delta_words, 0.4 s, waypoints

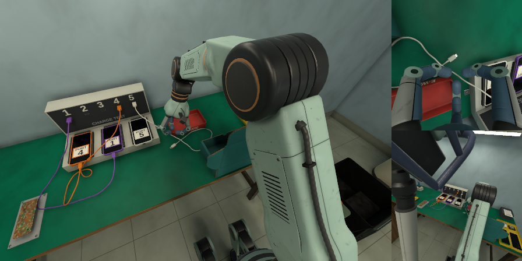R -95 490 427, -23 94 -25, -95 -17 25, 22, tips 0 -19 133, 17 9 133, -17 9 132. Base. Camera 558, 0 75 67, 100 0 0

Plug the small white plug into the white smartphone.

R right 1 down 14 tipaway 0t500500500i499500500m499501500 B500500500
